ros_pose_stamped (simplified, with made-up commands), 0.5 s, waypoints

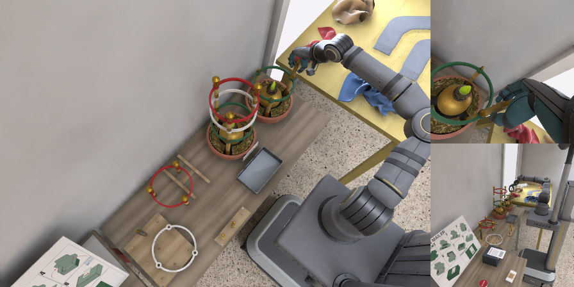R 482 -325 237, -2 0 -100, 97 -25 -2, 20, tips 13 22 104, 20 55 105, 6 55 105. Base. Camera 255 350 1106, 27 -28 -92, -75 -66 -2
pose: {position: {x: 0.4824, y: -0.3250, z: 0.2374}, orientation: {x: -0.790, y: -0.613, z: 0.007, w: 0.006}}
gripper: {position: 0.0200}
thumb: {thumb_x: 0.0132, thumb_y: 0.0223, thumb_z: 0.1042}
index: {index_x: 0.0203, index_y: 0.0550, index_z: 0.1047}
middle: {middle_x: 0.0057, middle_y: 0.0549, middle_z: 0.1047}
base: {forward: 0.0000, left: 0.0000, turn_left: 0.000}

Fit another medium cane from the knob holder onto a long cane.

pose: {position: {x: 0.4622, y: -0.2401, z: 0.3523}, orientation: {x: -0.590, y: -0.807, z: 0.037, w: -0.001}}
gripper: {position: 0.0272}
thumb: {thumb_x: 0.0133, thumb_y: 0.0196, thumb_z: 0.1041}
index: {index_x: 0.0204, index_y: 0.0596, index_z: 0.1048}
middle: {middle_x: 0.0057, middle_y: 0.0587, middle_z: 0.1045}
base: {forward: 0.0002, left: 0.0002, turn_left: 0.000}
